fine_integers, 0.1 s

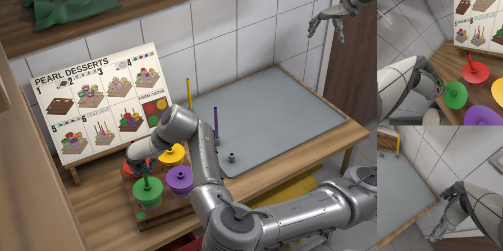R 674 -272 247, 0 0 -100, 94 34 0, 104, tips 9 -10 133, 25 112 135, 6 113 135, -11 113 131. L 540 603 214, 6 2 -100, -49 -87 -5, 1, tips 16 -38 134, 18 -61 136, 7 -49 68, -11 -47 60. Base. Camera -228 864 1112, 64 -36 -68, -55 -83 -8
67367,-27153,24720,-18007,-25731,28,10370,876,-997,13307,2487,11225,13492,650,11268,13535,-1135,11307,13134,53998,60260,21406,-29982,7922,-832,84,1644,-3779,13418,1805,-6084,13576,733,-4881,6793,-1073,-4712,6007,0,0,0

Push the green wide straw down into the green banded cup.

67455,-27183,24641,-18005,-25728,28,10370,877,-993,13308,2491,11221,13493,655,11266,13535,-1140,11305,13136,54213,60065,21188,-29777,7882,-560,52,1646,-4683,13206,1922,-5188,13271,731,-4879,6778,-1072,-4719,6009,3,9,4
